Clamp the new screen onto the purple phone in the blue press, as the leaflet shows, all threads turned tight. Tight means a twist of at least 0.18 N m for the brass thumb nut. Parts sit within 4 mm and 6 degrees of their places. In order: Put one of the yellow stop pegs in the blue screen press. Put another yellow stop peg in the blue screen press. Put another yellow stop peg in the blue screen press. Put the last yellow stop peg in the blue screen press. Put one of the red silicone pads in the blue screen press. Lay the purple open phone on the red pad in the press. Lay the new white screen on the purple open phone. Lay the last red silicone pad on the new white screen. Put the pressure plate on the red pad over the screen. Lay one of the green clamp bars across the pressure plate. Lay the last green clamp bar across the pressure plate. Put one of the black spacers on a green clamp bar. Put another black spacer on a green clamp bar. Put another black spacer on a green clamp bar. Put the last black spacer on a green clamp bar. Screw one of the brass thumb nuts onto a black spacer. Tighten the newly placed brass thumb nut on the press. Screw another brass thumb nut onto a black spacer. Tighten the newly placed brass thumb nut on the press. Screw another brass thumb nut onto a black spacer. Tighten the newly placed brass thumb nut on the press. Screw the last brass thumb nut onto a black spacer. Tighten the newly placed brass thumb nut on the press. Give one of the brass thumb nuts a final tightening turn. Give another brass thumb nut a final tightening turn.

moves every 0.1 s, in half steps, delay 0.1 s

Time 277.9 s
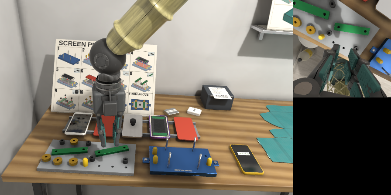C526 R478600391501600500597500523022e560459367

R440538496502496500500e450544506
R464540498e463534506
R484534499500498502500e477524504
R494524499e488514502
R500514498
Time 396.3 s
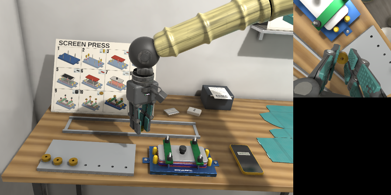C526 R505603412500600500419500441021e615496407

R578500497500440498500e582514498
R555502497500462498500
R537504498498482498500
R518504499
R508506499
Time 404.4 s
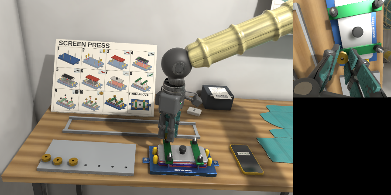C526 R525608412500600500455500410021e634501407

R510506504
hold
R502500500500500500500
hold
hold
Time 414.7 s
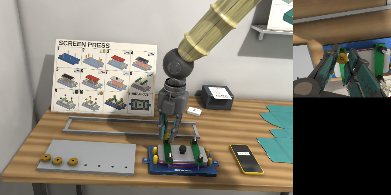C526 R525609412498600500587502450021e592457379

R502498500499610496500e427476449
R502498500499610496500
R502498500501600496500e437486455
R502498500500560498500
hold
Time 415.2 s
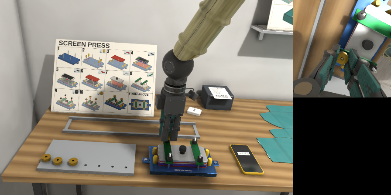C526 R525609412499600500509500400021e575451367

hold
R500500500500500500500
hold
hold
hold
R500500500500500500500
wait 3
R500498500500496500512
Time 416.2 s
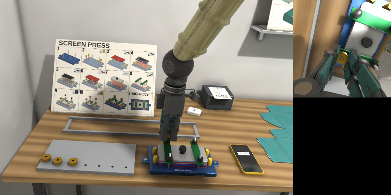C526 R525609412499600500505500400021e573451366

R502498500500486498500
R502498500500450500500
R500500500500412500500e554512540
R500500500500394502500
R500500500500390502500
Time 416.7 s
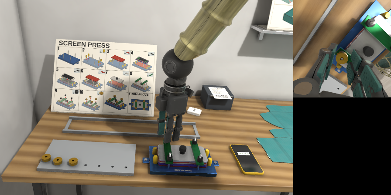C526 R525609412499600500548500412033e579452370

R498500500502390502500e571526548
R498500498502390500500
R500500500502390500500e571536548
R500498500500392500500
R500500500500392502500
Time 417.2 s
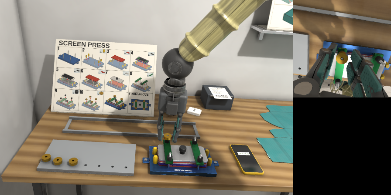C526 R525609412499600501600501496033e597459382

R500500500500392502500e566546544
R500500498500390500500
R500500500502390500500e554548538
R498500500502392502500
R500500500500392502500e548548530
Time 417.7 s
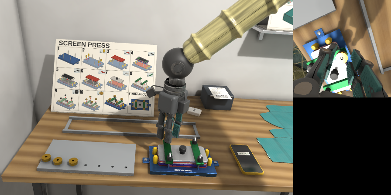C526 R525608412499600500556500583033e614471393

R500500498500390500500
R498500498500390500500e536546524
R498500498500390502500
R500500500500390502500e531542519
R500500500502390502500
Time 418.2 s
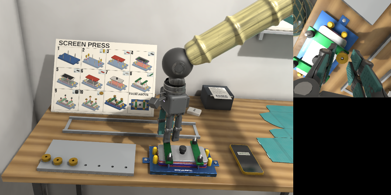C526 R525609412499600499458500591033e625484400

R500500500502390502500e524536516
R498500500502392500500e522536516
R498500498500394500500
R500500500500396500500e516530511
R500500500500396502500
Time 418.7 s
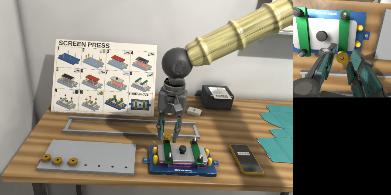C526 R525608412499600500401500513033e630493404

R500500498502396502500e517528509
R500500498502396502500
R498500500500396500500e511524508
R498498500500394500481
R500500500500420500500
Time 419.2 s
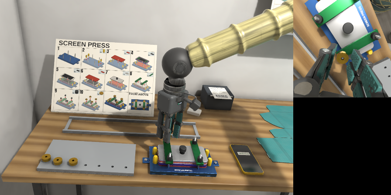C526 R525608412500600500433500426033e634500406

R500500500500460502500
R500500500500516500500e502502500
R500500500500568500500
R500500500500598498500e491480494
R500498500500606498490
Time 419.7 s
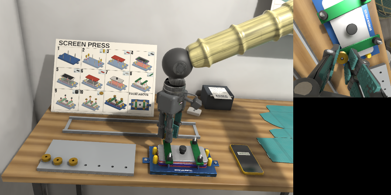C526 R525609412499600500429499429022e635500407

R500498500500606498500e489476492
R500498500500606498500
R500498500500606498500e485472491
R500498500500604498500
R500498500498604500500
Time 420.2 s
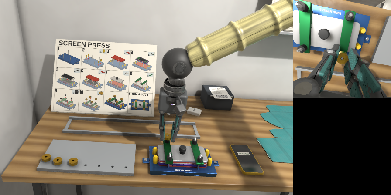C526 R525609412499600500402499520021e631494405

R500498500498606498500e482468487
R500498500500606498500
R500498500500608498500e476464484
R500498500500610498500
R500498500498612498500e471460481
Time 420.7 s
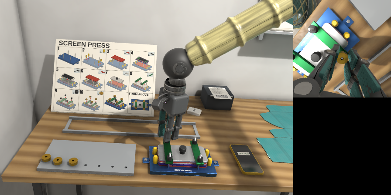C526 R525609412498600500463499593021e626485401

R500498500498612498500
R500498500498610498500e464458476
R500498500498610498500
R500498500498610498500e454454470
R500498500500610498500e451454467
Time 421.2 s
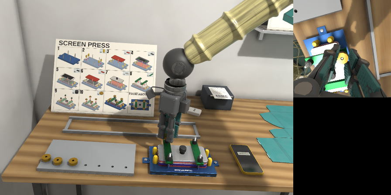C526 R525609412498600500561502579021e617474395

R500498500500610498500
R500498500498612498500
R500498500498610498500e436454459
R500498500501610496500
R502498500501610496500e429460452
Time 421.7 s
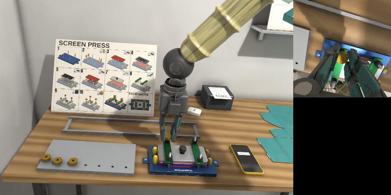C526 R525609412498600500599502489021e602462385

R502498500500610498500
R502498500500610498500
R502498500498610498500e427474449
R500498500499610496500e431480452
R502498500499600496500
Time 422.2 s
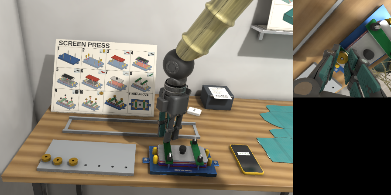C526 R525609412498600500542501409021e584453373

R502498500500560498500
hold
R502498502500502498500
hold
hold
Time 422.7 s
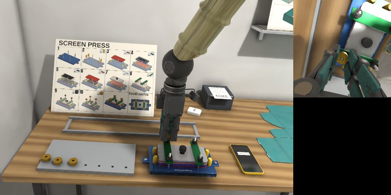C526 R525609412499600500505500400021e575451367

R500500500500500500500
hold
hold
hold
R500500500500500500500
hold
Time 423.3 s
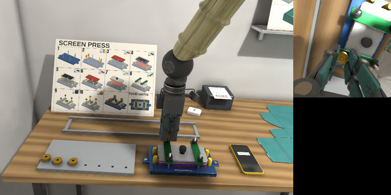C526 R525609412499600500504500400021e575451367

hold
hold
R500500500500498500513
hold
hold
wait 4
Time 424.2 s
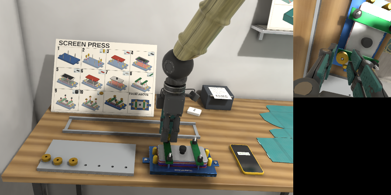C526 R525609412499600500504500400034e575451366

R500488498500498500500
R498472500500496500500
R477468494500478500500
R448476483500452500506
R428488480500428500500e501514516
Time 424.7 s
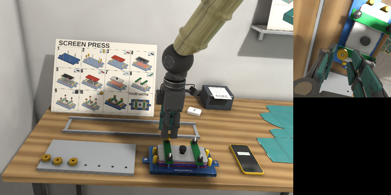C526 R524604411499600500511500401034e576449365

R423496477500414500500e507524532
R424500479500408500500e507532540
R427500477500404502500
R425500477500404502500
R423500477500406502500
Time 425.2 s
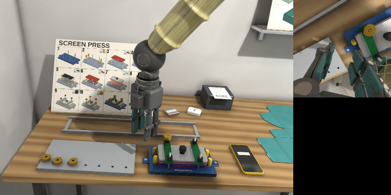C526 R504603406500600500578500438040e577456372

R423500477498406502500e495550544
R425500477498406502500e494554546
R427502477500404502500e489554541
R425502477500404502500e480554535
R423500477500406502500e474556532
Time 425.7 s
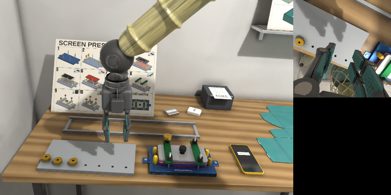C526 R483603400500600499598500522040e574469383

R423500477500406502500e471558528
R427506477500406502500e466560523
R427512477500406502500e462562520
R434524481500414502500e459562517
R446540483500430502500e459560513
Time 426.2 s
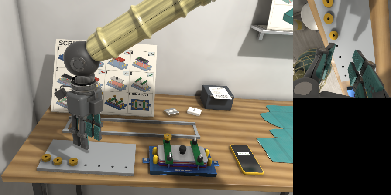C526 R463604394501600499545500589040e565485390

R464542488500456502500e468548509
R481536493
R494522499
R500514498500500500500
hold
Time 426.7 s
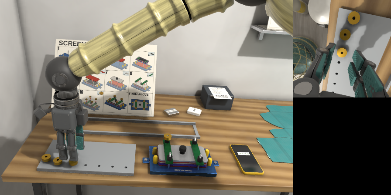C526 R454613391501600499512500599040e558495392

hold
hold
hold
R500510500
R500522500
R500528500
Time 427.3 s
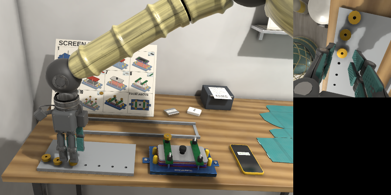C526 R454614391501600499512500599040e557496392

R500524500
R500516498
R500510498
hold
hold
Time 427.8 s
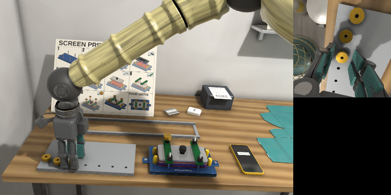C526 R454620391501600499512500599040e555499392

R500498500500500500476
hold
R500500500
hold
hold
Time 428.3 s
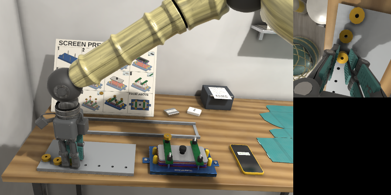C526 R454620391501600499512501599022e555499392

hold
R500486500500500500492e508496501
R504470501500498500500e516486503
R516444501500488500500e532470503
R533426499500474500500e550458506
R557432499500448500500e574466519
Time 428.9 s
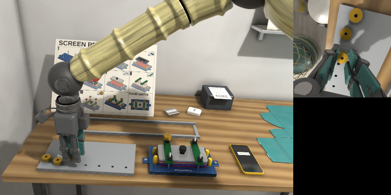C526 R456614391501600499508500600022e559496393

R575452500500424500500e588480529
R587476501498414500500e596496534
R591490501498412500500e596506534
R595498500498410500500e598512533
R593498500498410500500e596514530
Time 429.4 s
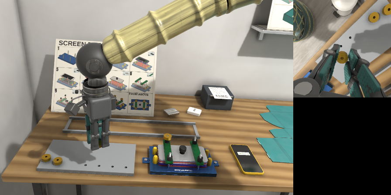C526 R476603391500600501445500584022e582491400

R593500500500410500500e597516527
R593500502500410500500e598516521
R593500500500410500500e599518517
R593498500498410498500e599520513
R593500500498412498500e598520508
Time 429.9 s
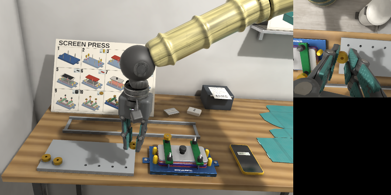C526 R501603391500600501401499515022e609495406

R593500502500412500500e601522503
R591498501500410500500e604522499
R593500500500410500500e602524495
R591500499498412500500e601526491
R587500501498414500500e600522484
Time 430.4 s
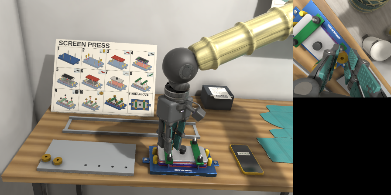C526 R526603391499600501422500437022e637501406

R577500501500428498500e584522484
R565498499500448498500
R547502498500470498500
R531504499500486500500
R514504500
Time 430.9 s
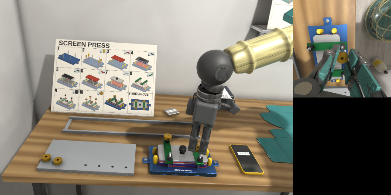C526 R546603391499600501469500405022e659506402

R506502501
R502502500500500498500
hold
hold
hold
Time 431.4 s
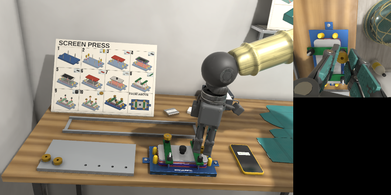C526 R548604391499600501471501404022e661507401

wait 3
R498500498
R498504498
R498508498
R500510498
R500510498
R500510498
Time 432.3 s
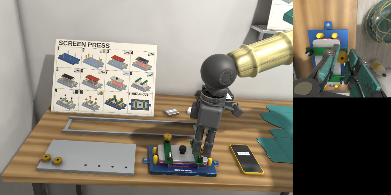C526 R548605391499600501471501404022e661507402

R500510500
R498510500
R498510500
R500506500
R500500500
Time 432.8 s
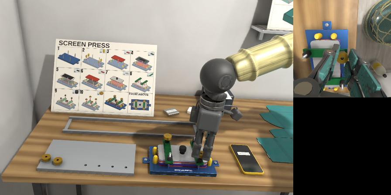C526 R548608391499600501471501404022e660508402

hold
hold
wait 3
R500500500500544500500
R500500500500588500500e502492498
R500500500500604500500
